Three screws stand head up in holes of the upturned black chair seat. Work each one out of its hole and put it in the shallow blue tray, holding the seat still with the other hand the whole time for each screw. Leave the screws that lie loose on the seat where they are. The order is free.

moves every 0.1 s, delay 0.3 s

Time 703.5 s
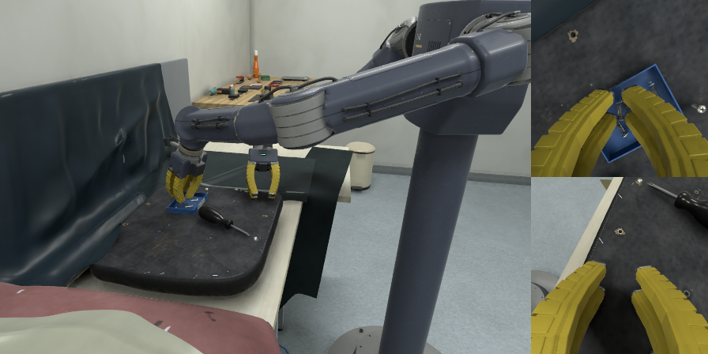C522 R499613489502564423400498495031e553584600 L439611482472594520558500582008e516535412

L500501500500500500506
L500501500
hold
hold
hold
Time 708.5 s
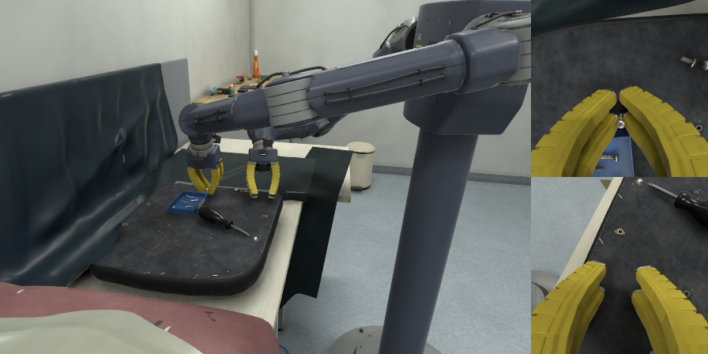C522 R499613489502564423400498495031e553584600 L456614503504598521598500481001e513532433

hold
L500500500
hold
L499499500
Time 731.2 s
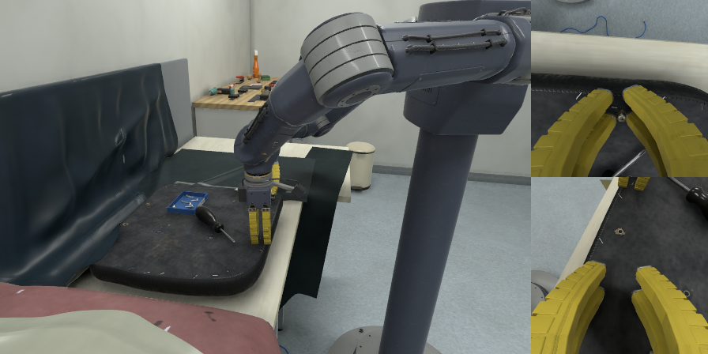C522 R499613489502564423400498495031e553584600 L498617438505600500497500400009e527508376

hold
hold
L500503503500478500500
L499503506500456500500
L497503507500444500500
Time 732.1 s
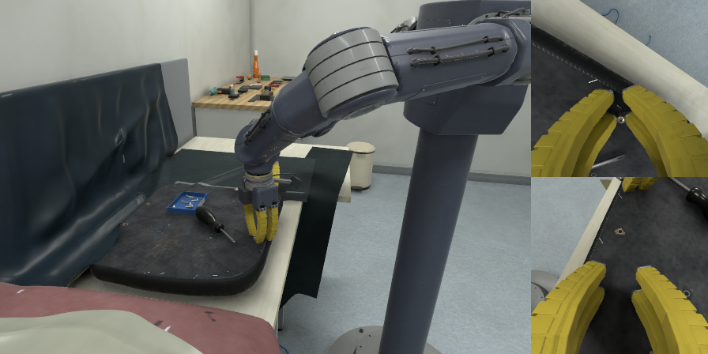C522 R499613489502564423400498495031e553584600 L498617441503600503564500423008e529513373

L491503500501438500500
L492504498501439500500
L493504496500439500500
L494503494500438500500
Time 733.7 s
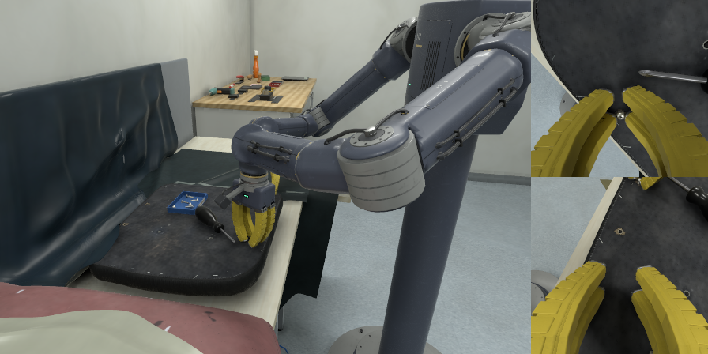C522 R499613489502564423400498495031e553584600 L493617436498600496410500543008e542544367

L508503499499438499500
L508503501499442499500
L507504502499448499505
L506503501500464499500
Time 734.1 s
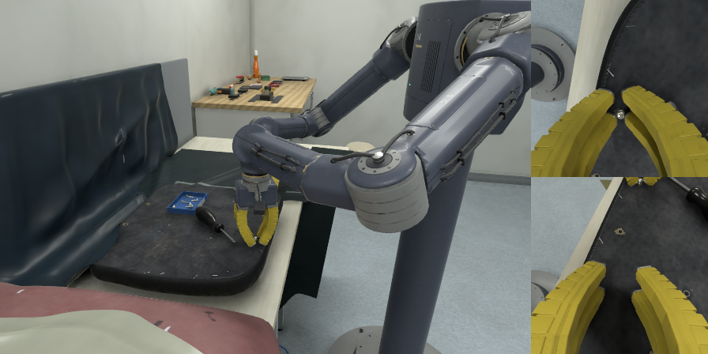C522 R499613489502564423400498495031e553584600 L496617436502600496409500458008e545553368

L504503500500480499500
hold
hold
L501504499499498499500
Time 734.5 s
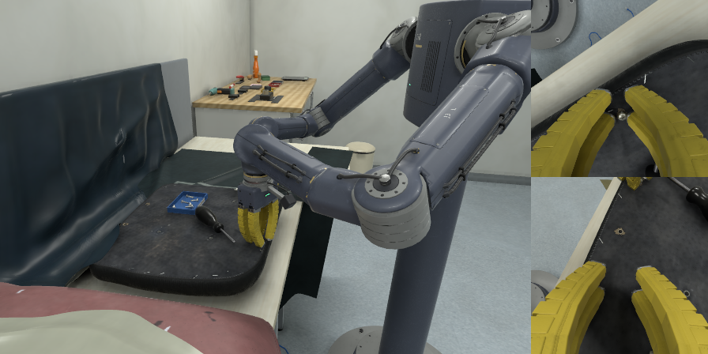C522 R499613489502564423400498495031e553584600 L498617437504600498444500417013e548559370

hold
hold
hold
L498501496500521499500
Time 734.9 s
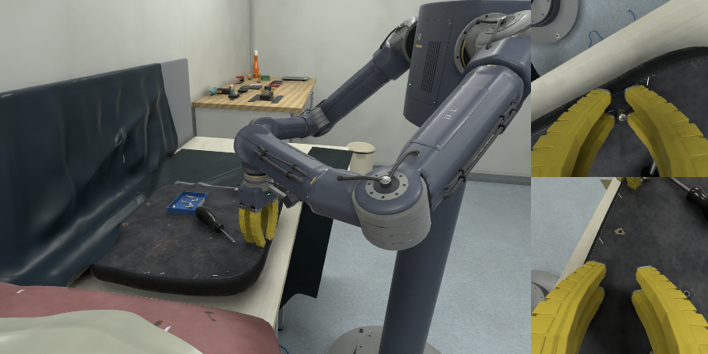C522 R499613489502564423400498495031e553584600 L498617437504600497445500416014e548559370

L496498495500543499500
L494498495500554500500
L493499497500558500500
L492499497500559500500
L491499499500559500500
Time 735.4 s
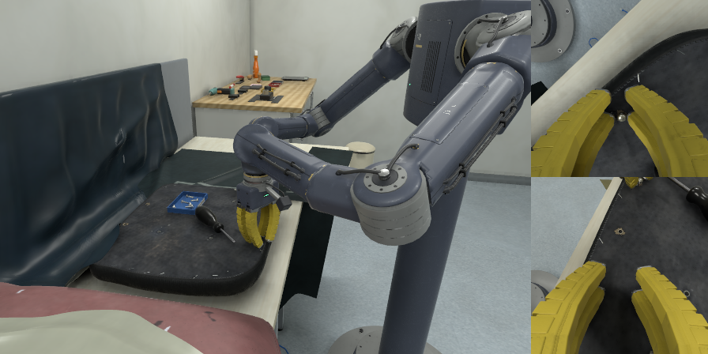C522 R499613489502564423400498495031e553584600 L497616436503600496416500445015e546553368

L492499502500559500500
L493500504500559500500
L494500505500560500500
L495500505500560500500
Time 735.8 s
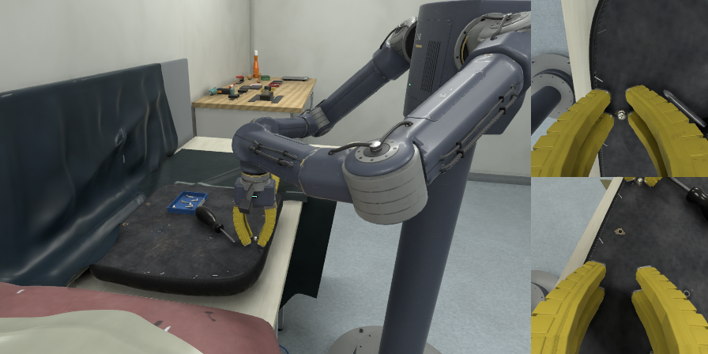C522 R499613489502564423400498495031e553584600 L494616435499600495402500519015e542545367

L496500507500560500500
L498500508500559499500
L500500507500559499500
L501500507501559500500
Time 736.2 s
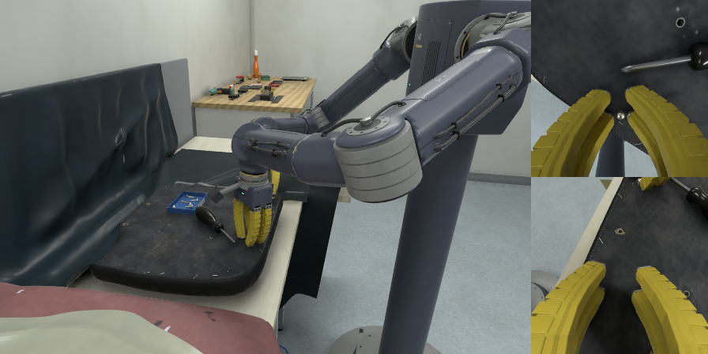C522 R499613489502564423400498495031e553584600 L491616437495600498464500593015e538536368

L503500506501560500500
L504499506500560500500
L505499505500560499500
L507500503500559499500
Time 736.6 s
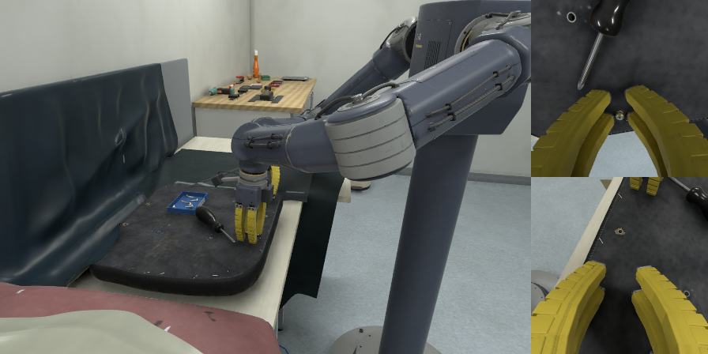C522 R499613489502564423400498495031e553584600 L491616440495600502539500592015e536531368

L507500501500559499500
L507500500500560500500e492480506
L507502499500560500500
L507503497500559499500
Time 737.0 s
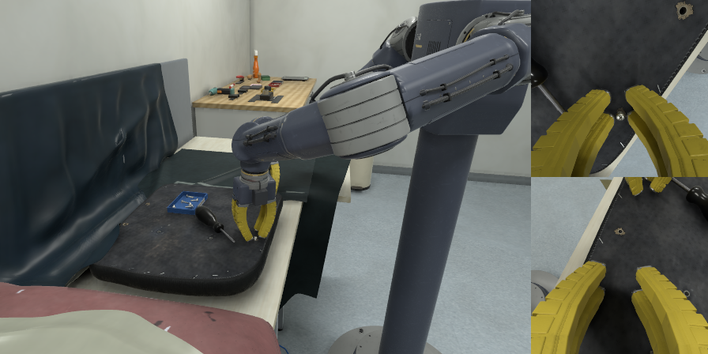C522 R499613489502564423400498495031e553584600 L494616442499600505599500516015e532521370

L506504495500559499500
L505504495500559499500
L504504494500557499500
L503504494500551499493
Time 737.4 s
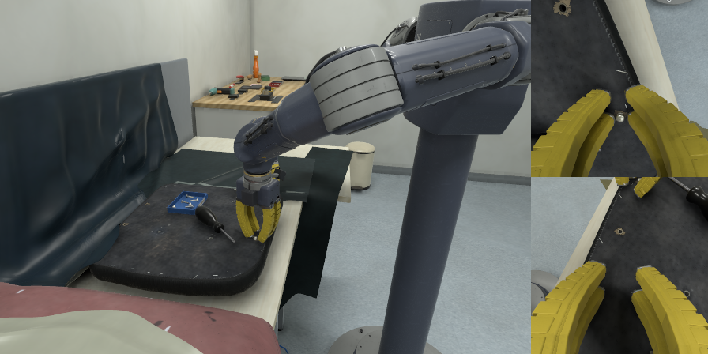C522 R499613489502564423400498495031e553584600 L497617441503600504575500433014e529514373

L501504495500535500500
L500504497499519500500
hold
L500503500500502499500
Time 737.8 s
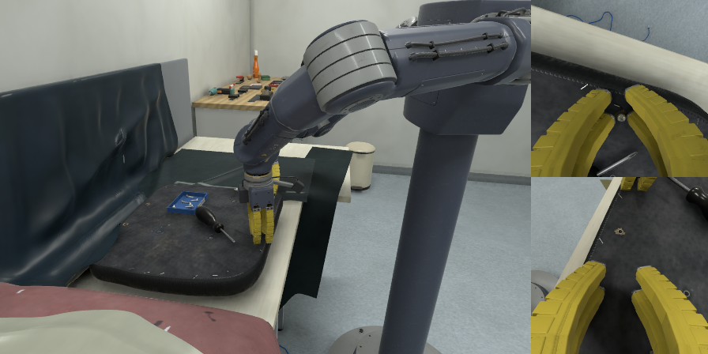C522 R499613489502564423400498495031e553584600 L498617439505600501513501401014e528509375

hold
hold
hold
hold
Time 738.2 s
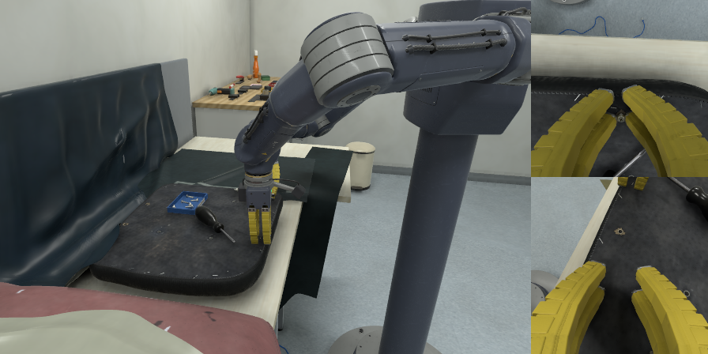C522 R499613489502564423400498495031e553584600 L498617438504600500495500400008e527507376

L500503503500478499500
L499503506500455499500
L497503507500444500500
L495503507500441500500
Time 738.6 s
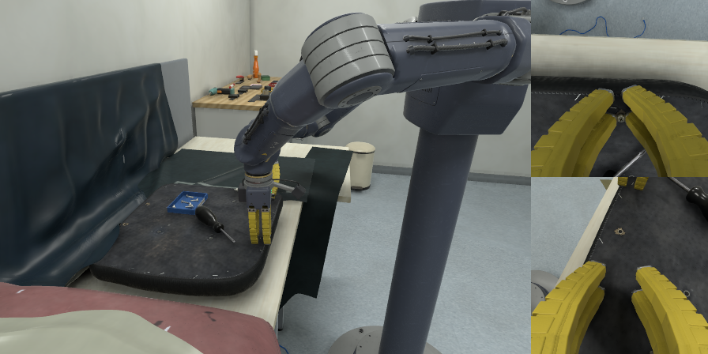C522 R499613489502564423400498495031e553584600 L499617439505600501507500400008e528509375

L493503506500439500500
L492503504500439500500
L492503502501439500500
L492503500501438500500
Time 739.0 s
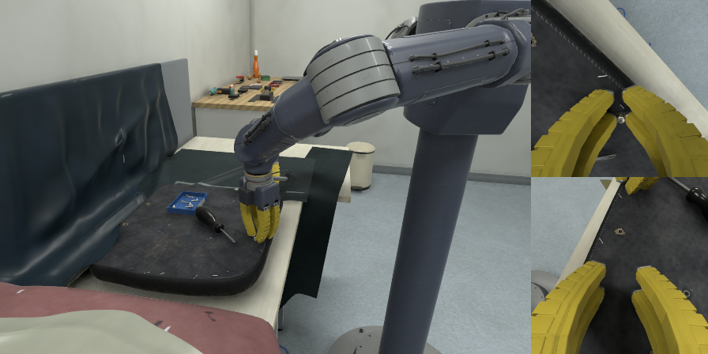C522 R499613489502564423400498495031e553584600 L497617442503600504579500439008e530516373

L492504498500438500500
L493504496500438500500
L494503494500439500500
L496503493501439500500
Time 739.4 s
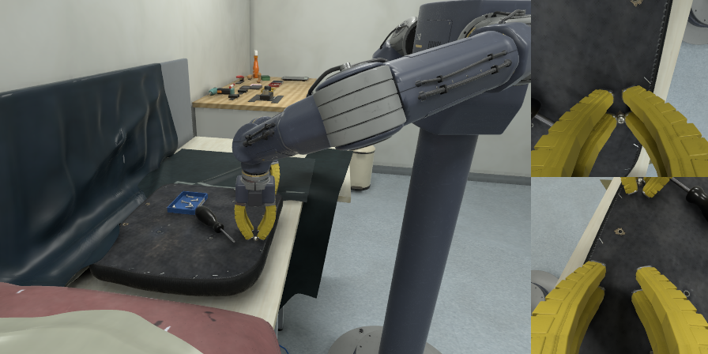C522 R499613489502564423400498495031e553584600 L494617443499600505599500512008e532521371

L498503492500438500500e508516495
L499504492500438500500
L500504492500438500500
L502503492500439500500
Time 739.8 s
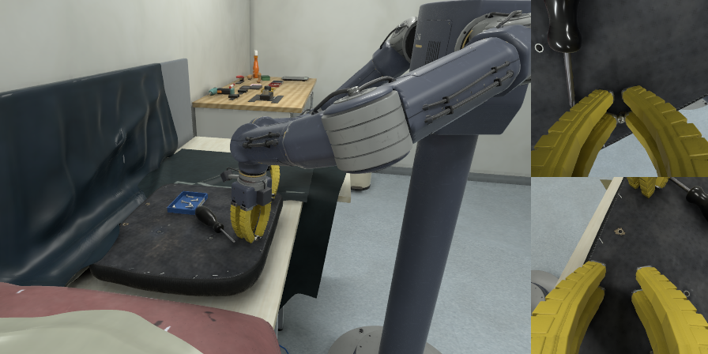C522 R499613489502564423400498495031e553584600 L491617440495600502543500590008e535530369

L503503493500439500500
L505503494500439500500
L506503495499438500500
L506503495499438500500
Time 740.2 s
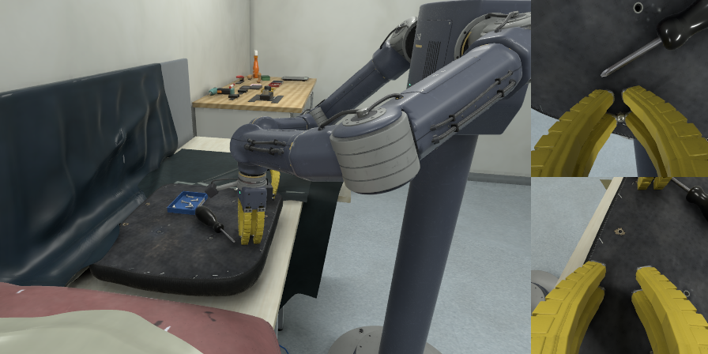C522 R499613489502564423400498495031e553584600 L491617437496600498457500590008e539537367

L506503496499439501500
L507504497499438500500
L508504499500438500500
L508503500499439500500
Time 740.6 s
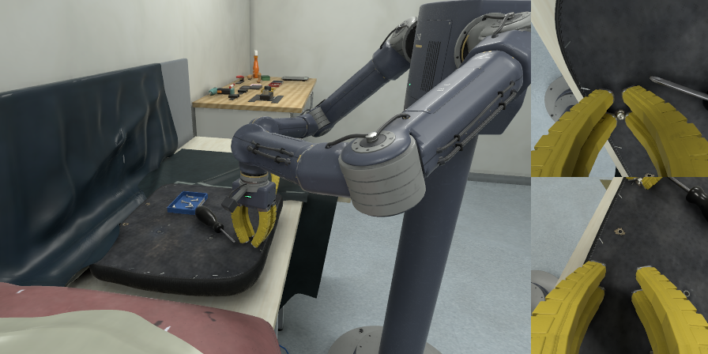C522 R499613489502564423400498495031e553584600 L494617435498600496406500534008e542544367

L508503501499442499500
L507504502500448499506
L506504501500464499500
L505503501499480499500
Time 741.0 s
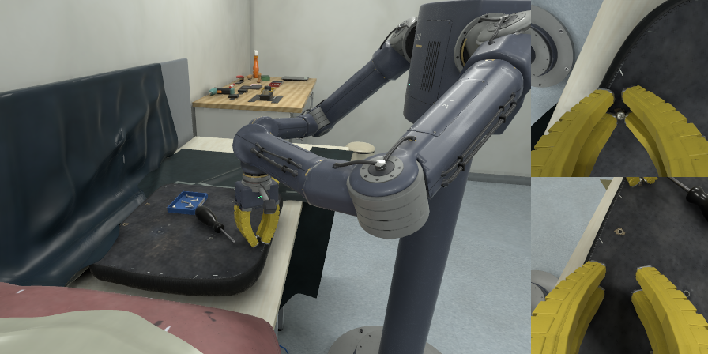C522 R499613489502564423400498495031e553584600 L496617436502600496420499440008e546555369

L502503500499491499500
L501504499
hold
hold
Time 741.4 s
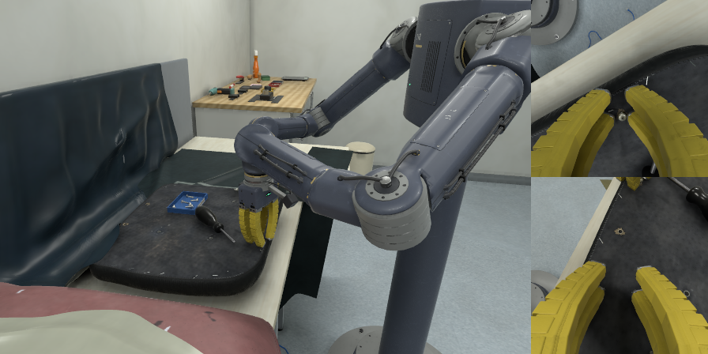C522 R499613489502564423400498495031e552584600 L498617437503600497446499416014e548559370

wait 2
L499501496500521499500
L496498495500543499500
L493498495500554500500
L492499496500558500500
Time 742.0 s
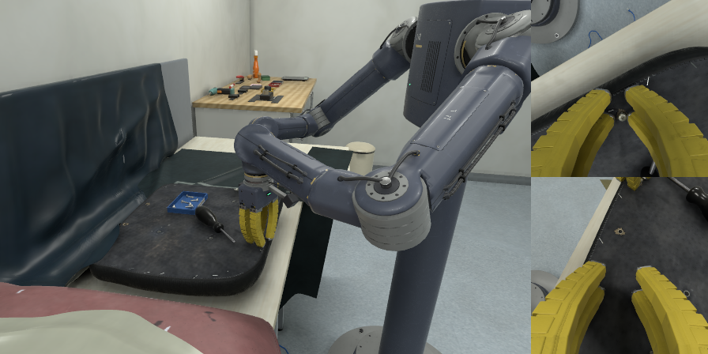C522 R499613489502564423400498495031e553584600 L498617437504600497443500418014e548559370

L493499497499559500500
L492499500500560500500
L492499502500560499500
L493500503500559500500
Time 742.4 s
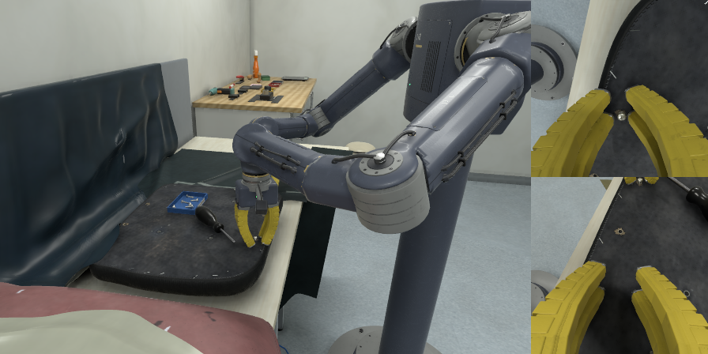C522 R499613489502564423400498495031e553584600 L495617435500600495400500497015e544548367

L494500505500559500500
L495500506500559500500
L496499507500559500500
L498500507500560500500
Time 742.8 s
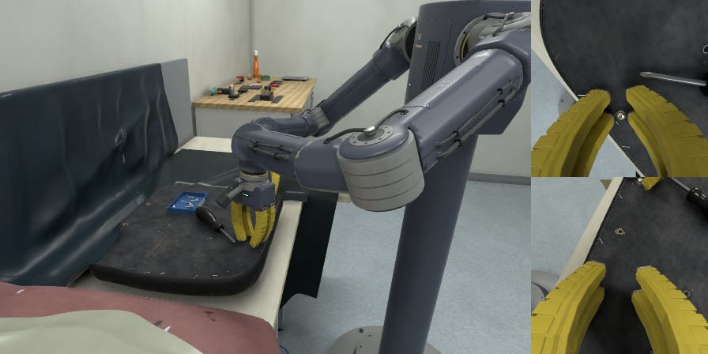C522 R499613489502564423400498495031e553584600 L492616436496600496427500568015e541542367

L499500507501560499500e492480502
L501500508501559499500
L503499507500559500500
L505500505500560500500
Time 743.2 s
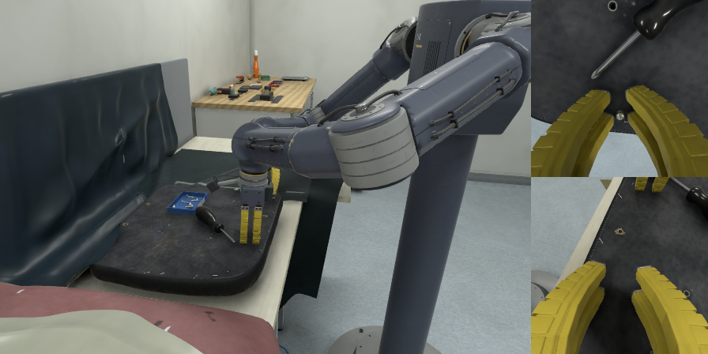C522 R499613489502564423400498495031e553584600 L491616439494600500508501600015e537534368

L505500504500560500500
L506500504500559499500
L507500502500559499500
L507500500500560500500
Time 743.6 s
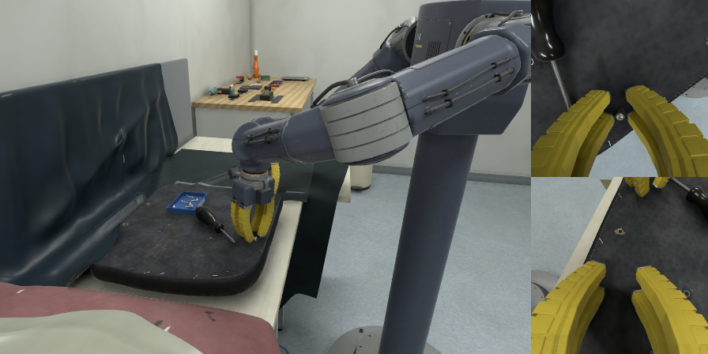C522 R499613489502564423400498495031e553584600 L493616442497600504588501547015e533524369

L507501498500560500500
L507503497500560499500
L505503495500559499500
L505503495500559499500
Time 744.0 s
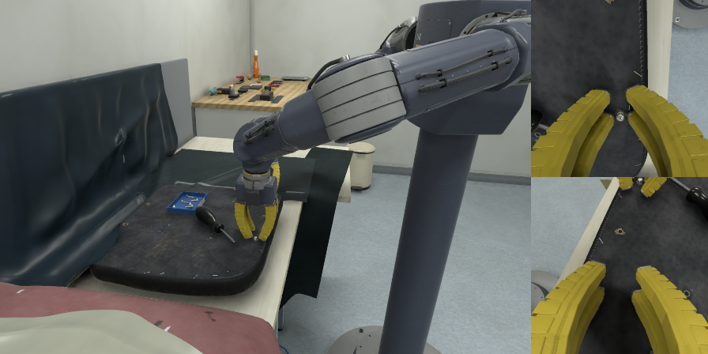C522 R499613489502564423400498495031e553584600 L496616442501600505592501461015e531517372

L504503494500556499500
L503503494500551499492
L501503495500535499500
L500503497499518500500
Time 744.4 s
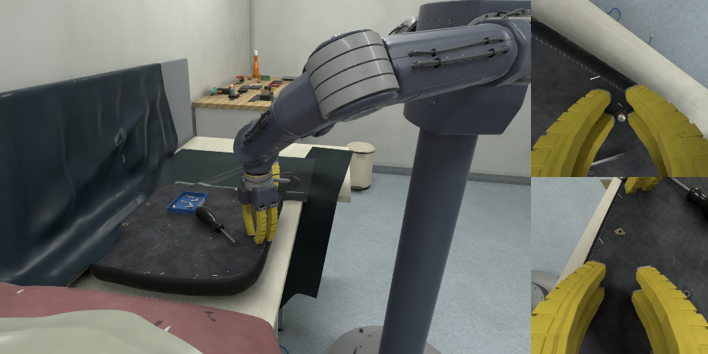C522 R499613489502564423400498495031e553584600 L498617440504600502539500408015e529512374

L500503499499507500500
hold
hold
hold
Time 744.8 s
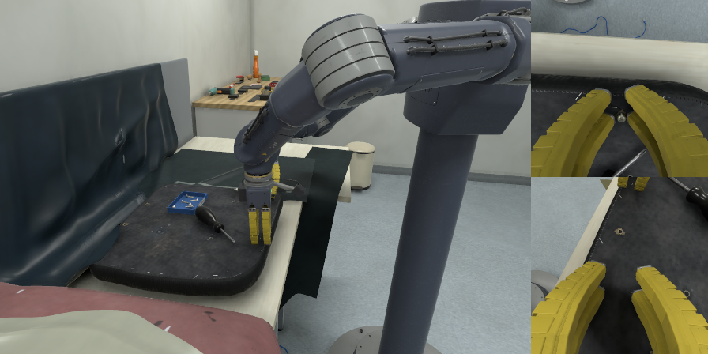C522 R499613489502564423400498495031e553584600 L498617438505600499496500400009e527508376

hold
L500503503500478500500
L499503506500456500500
L497503507501444500500
L495503507501440500500
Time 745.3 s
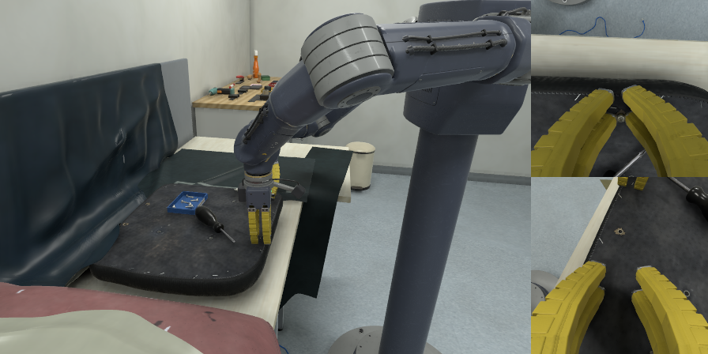C522 R499613489502564423400498495031e553584600 L498617438505600500499500400008e528509375

L494503506500439499500e505517495
L493503504500439499500e505516496
L492503503500439500500
L492503501500439500500
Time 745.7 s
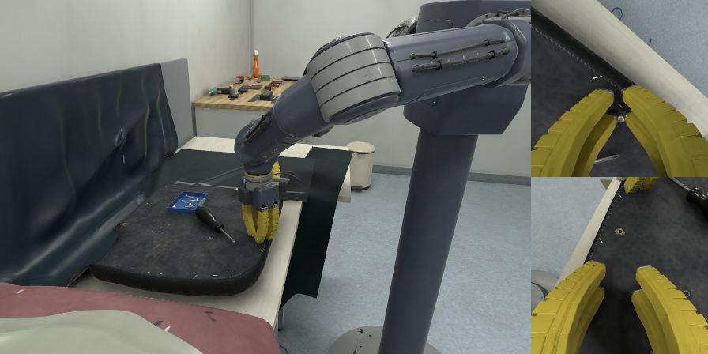C522 R499613489502564423400498495031e553584600 L497617441503600504572500431008e530515373

L492503499501439500500
L493503496501438501500
L494503494500438500500
L496503493500438500500
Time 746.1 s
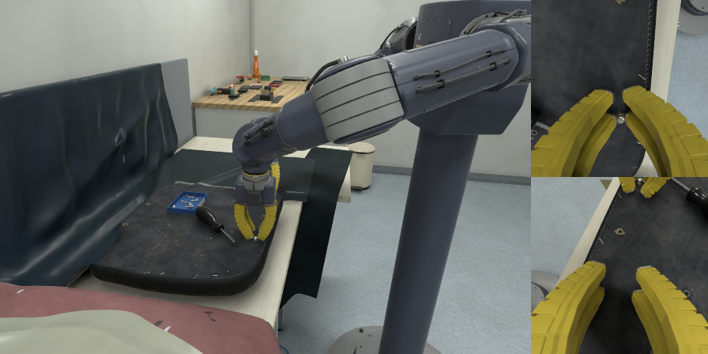C522 R499613489502564423400498495031e553584600 L494617443500600505599500512008e532523371

L497503493500438500500
L499503492500438500500
L501503492500439500500
L502503492500439500500
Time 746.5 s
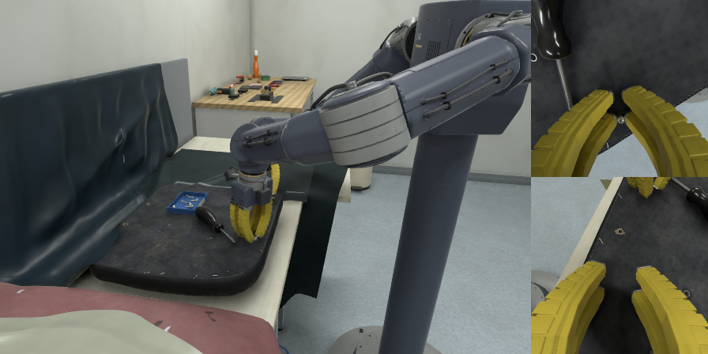C522 R499613489502564423400498495031e553584600 L491617441496600503562500579008e534528369

L503503493500439500500
L505503494500438500500
L506503495500439501500
L507503496499438500500
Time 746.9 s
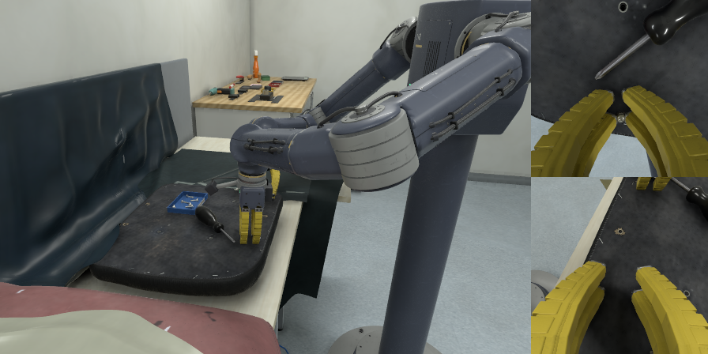C522 R499613489502564423400498495031e553584600 L491617437495600498467500594008e539538367

L507503497499438500500
L507503498499439500500
L508503499500439500500
L508503501500439500500
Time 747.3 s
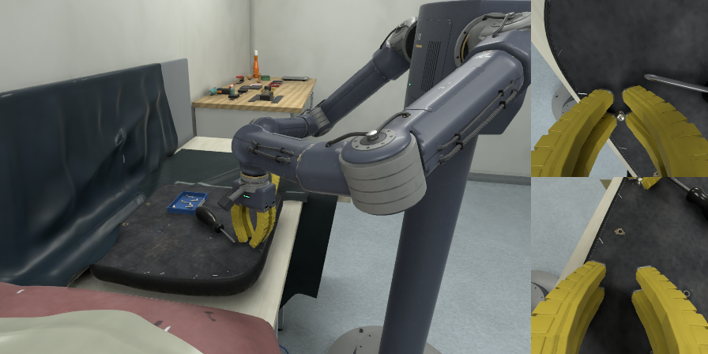C522 R499613489502564423400498495031e553584600 L493617435498600496410500544008e542544367

L507503502499441499500e508520505
L507503502499447499505
L505503502500464499500
L504503501500481499500
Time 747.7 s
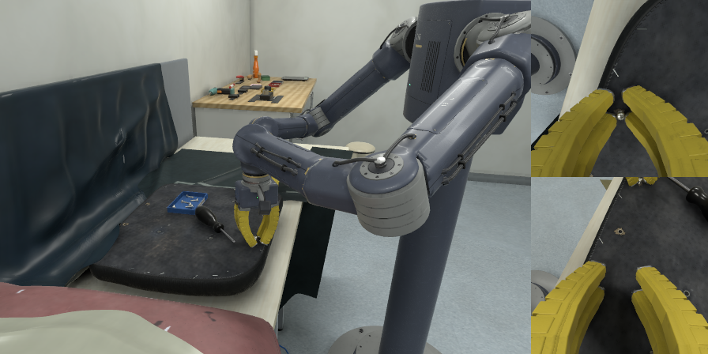C522 R499613489502564423400498495031e553584600 L496617436502600496414499448008e546555369

L503503500500492499500
hold
hold
L501503498
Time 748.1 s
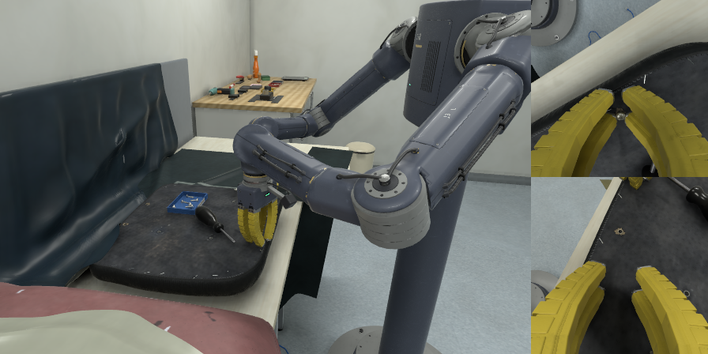C522 R499613489502564423400498495031e553584600 L497617437503600497444500417008e548558370

hold
hold
L499500496499521499500
L497498494499543499500
L494498495500554500500
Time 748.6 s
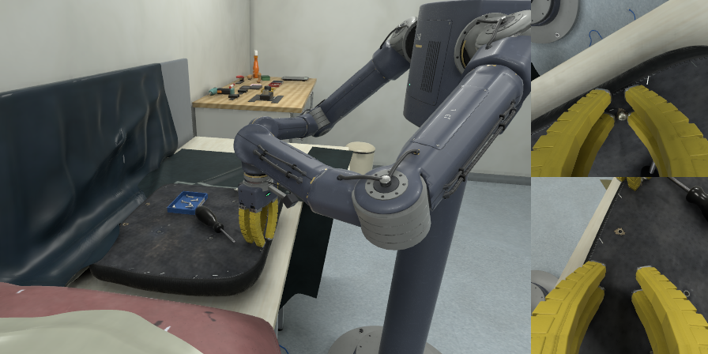C522 R499613489502564423400498495031e553584600 L498617437504600498445500416014e548559370

L493499496500557500500
L492499498500559500500
L491499500500560500500
L492499502500560500500
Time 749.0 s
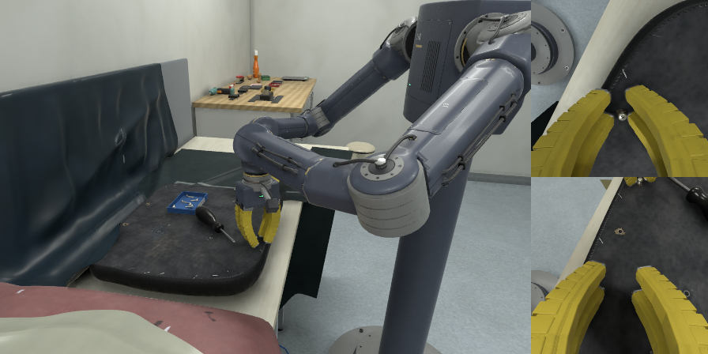C522 R499613489502564423400498495031e553584600 L496617435501600495403500475015e544550368

L493500503500559500500
L494500505500559500500
L495500506500560499500
L496500507500560499500
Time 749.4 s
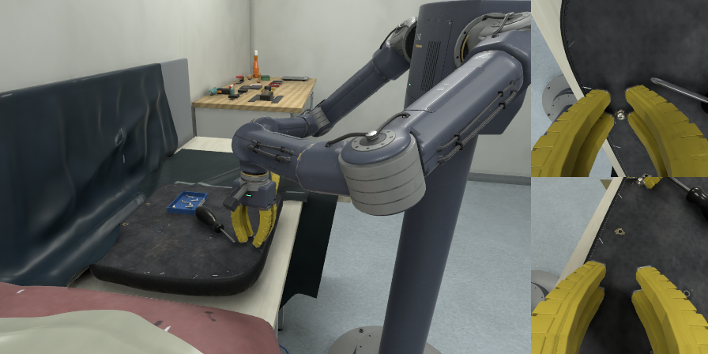C522 R499613489502564423400498495031e553584600 L493616435497600495414500550015e541543367

L498500507501559500500
L500500507501559500500
L501500507500559500500
L502499507500560500500
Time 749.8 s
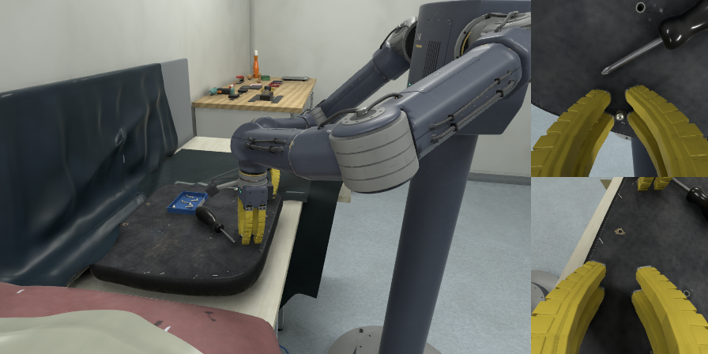C522 R499613489502564423400498495031e553584600 L491616438495600499485500599015e538535368

L505499506500560500500
L506500504500559499500
L507501503500559499500
L507500502500560499500e493480505
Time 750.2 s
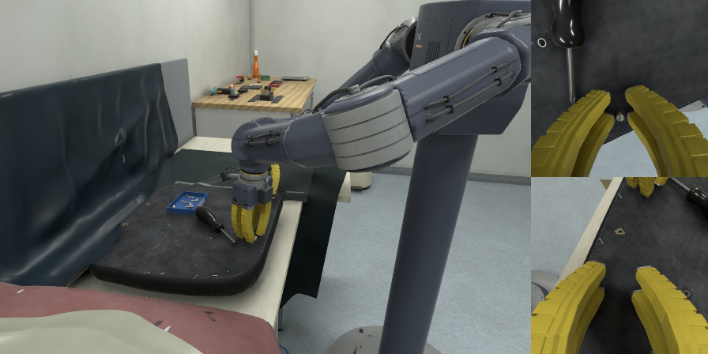C522 R499613489502564423400498495031e553584600 L492616441496600503568501573015e535528369

L507500500500560500500e492480506
L506501498500559500500
L507502496500559499500
L506503496500560499500
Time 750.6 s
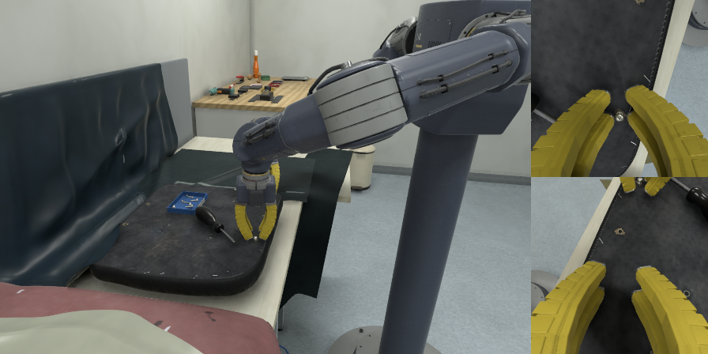C522 R499613489502564423400498495031e553584600 L495616442500600505598501482015e531519371

L505503495500559499500
L504503494500557499500
L502503494500551499493
L501503496500535500500
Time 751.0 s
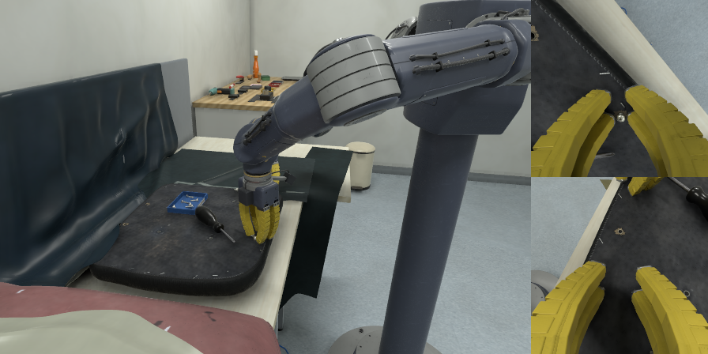C522 R499613489502564423400498495031e553584600 L498617441504600503558501418014e529514373

L500502497499518500500
hold
L500503500500502499500
hold
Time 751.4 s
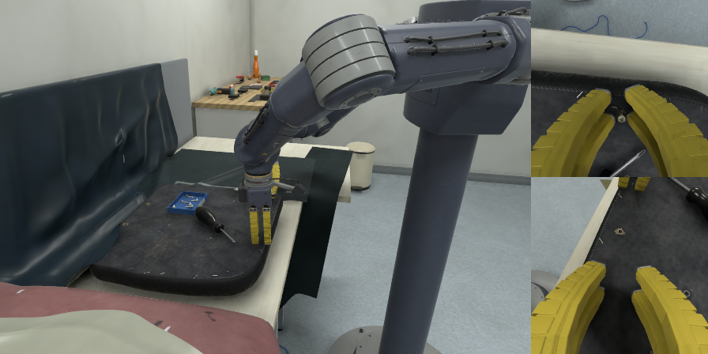C522 R499613489502564423400498495031e553584600 L499617438505600500497500400014e527508376

hold
hold
hold
L499502503500478500500
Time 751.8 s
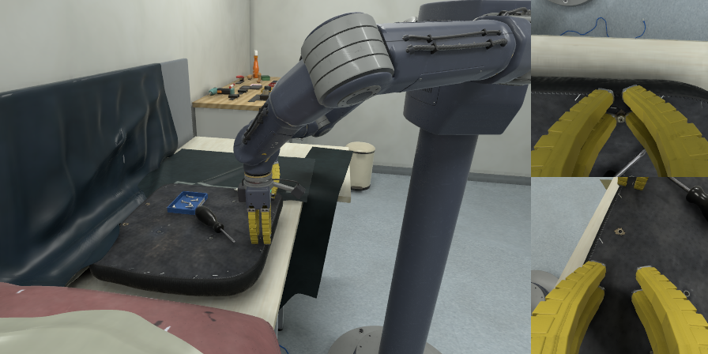C522 R499613489502564423400498495031e553584600 L499617438505600500495500400009e527507376

L499502506500455500500
L497502507500444500500
L496502507500441500500
L494502506500439500500
L493502505501439500500
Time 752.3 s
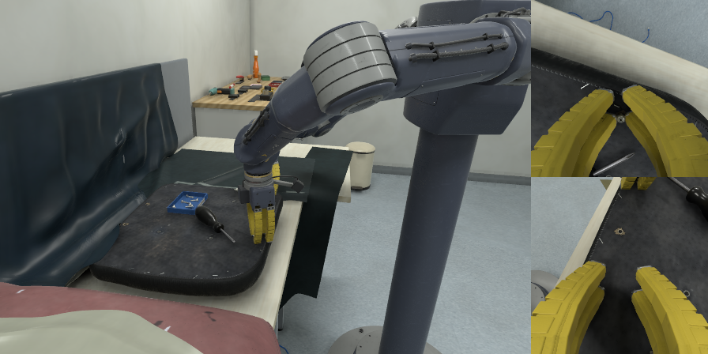C522 R499613489502564423400498495031e553584600 L498617440504600502546500411008e529512374

L492502503501439500500
L492502500501438500500
L492503498500438500500
L493503497500439500500
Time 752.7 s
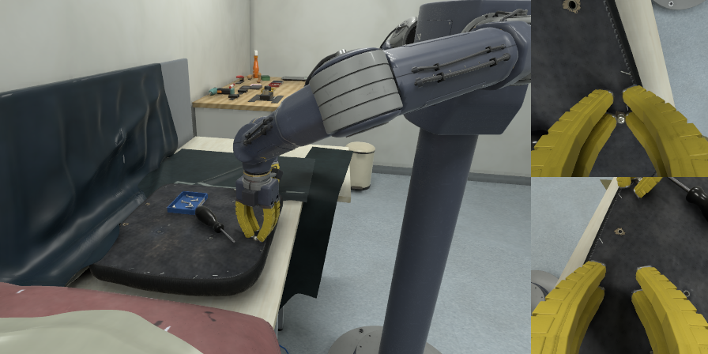C522 R499613489502564423400498495031e553584600 L495617442501600505598500479008e531519372

L494502495500439500500
L495502494500438501500e508516495
L497503493500438501500e508516496
L498503493501439500500
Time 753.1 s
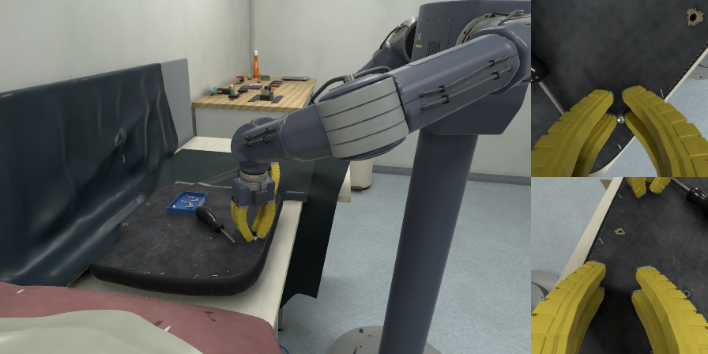C522 R499613489502564423400498495031e553584600 L492617442497600504578500563009e534527370

L500503492501439500500
L502502492500438500500
L504502493500438500500
L505503494500439500500
